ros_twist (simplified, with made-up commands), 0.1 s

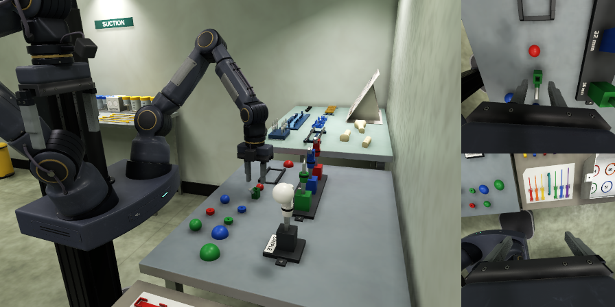R 271 -330 1159, 0 0 -100, 0 -100 0, 110. L 441 212 870, 1 -1 -100, 99 -11 1, 42. Base. Camera 769 -735 1294, -38 87 -31, 92 39 -4

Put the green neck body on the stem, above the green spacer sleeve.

right_twist: {linear: {x: 0.000, y: 0.000, z: 0.000}, angular: {x: 0.00, y: 0.00, z: 0.00}}
right_gripper: {position: 0.110}
left_twist: {linear: {x: -0.002, y: 0.000, z: -0.043}, angular: {x: 0.04, y: 0.03, z: 0.04}}
left_gripper: {position: 0.042}
cmd_vel: {linear: {x: 0.000, y: 0.000}, angular: {z: 0.00}}
